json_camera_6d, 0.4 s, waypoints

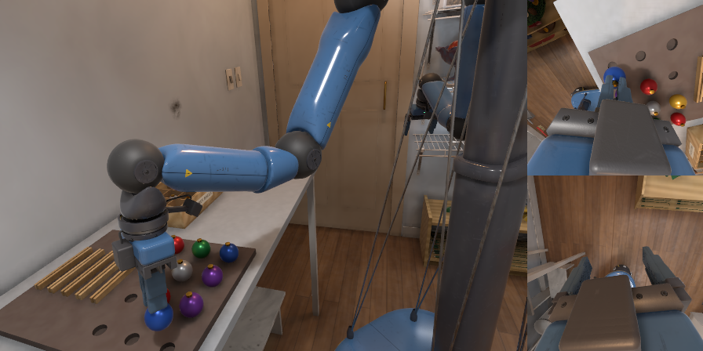R 667 -192 1373, 12 74 67, 99 -5 -12, 94. L -175 199 513, 1 95 30, -63 -23 74, 11. Base. Camera 477, -9 -92 -37
{"right": {"position": [0.667, -0.192, 1.373], "rotation": [0.053, -0.674, 0.737, 0.991, -0.053, -0.120], "gripper": 0.094}, "left": {"position": [-0.175, 0.199, 0.513], "rotation": [-0.773, 0.198, -0.602, -0.634, -0.230, 0.739], "gripper": 0.011}, "base": [0.000, 0.000, 0.000]}

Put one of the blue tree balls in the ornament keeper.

{"right": {"position": [0.667, -0.192, 1.373], "rotation": [0.053, -0.674, 0.737, 0.991, -0.053, -0.120], "gripper": 0.094}, "left": {"position": [-0.200, 0.148, 0.576], "rotation": [-0.862, 0.163, -0.480, -0.507, -0.271, 0.818], "gripper": 0.009}, "base": [0.000, 0.000, 0.000]}
